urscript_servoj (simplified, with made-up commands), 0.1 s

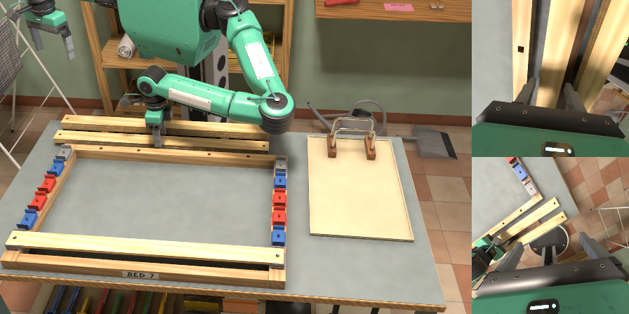R joints 115 36 -89 110 -66 97 -104, 487 -121 321, 0 0 -100, 0 -100 0, 110. L joints 67 45 -80 131 -106 96 16, 407 157 46, 0 0 -100, -93 -38 0, 56. Torso joints 594. Base. Camera 1377 935 1012, -67 -35 -65, -46 89 0
right: servoj([2.0050, 0.6335, -1.5574, 1.9213, -1.1476, 1.7000, -1.8225])
right: rq_move(0)
left: servoj([1.1749, 0.7931, -1.3905, 2.2922, -1.8524, 1.6696, 0.2768])
left: rq_move(125)
set_torso([0.594])
set_base([0.000, 0.000, 0.0000])

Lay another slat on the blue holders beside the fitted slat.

left: servoj([1.1660, 0.7926, -1.3977, 2.2880, -1.8662, 1.6622, 0.2746])
set_base([0.000, 0.000, -0.0001])
